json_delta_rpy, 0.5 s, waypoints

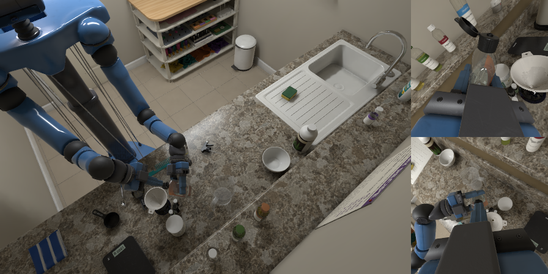R 737 89 392, 34 52 -78, 73 -67 -13, 0. L 767 138 264, 78 -55 -30, -59 -52 -61, 42. Base. Camera 1103 79 1215, -43 28 -86, 61 79 -4

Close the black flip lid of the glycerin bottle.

{"right": {"position": {"x": 13.2, "y": 17.5, "z": 20.7}, "rotation": {"roll": 1.0, "pitch": -0.3, "yaw": 2.4}}, "left": {"position": {"x": -1.6, "y": -0.9, "z": 0.5}, "rotation": {"roll": 0.1, "pitch": 0.0, "yaw": 0.2}, "grip": 0.42}, "base": {"forward": 0.0, "left": -0.1, "turn_left": 0.0}}
